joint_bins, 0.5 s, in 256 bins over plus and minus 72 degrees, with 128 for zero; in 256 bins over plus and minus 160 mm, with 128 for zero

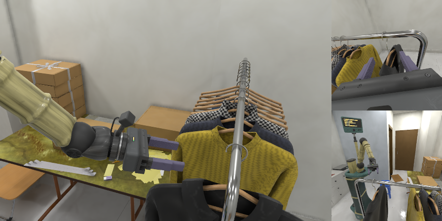R joints 5 17 -28 129 -133 44 -20, 457 -364 1354, 40 -88 -24, -91 -41 -1, 70. Torso joints 862. Camera 0 -475 1696, 86 26 -43, 31 -95 3

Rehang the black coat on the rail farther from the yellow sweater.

128 129 128 128 128 128 128 161 128
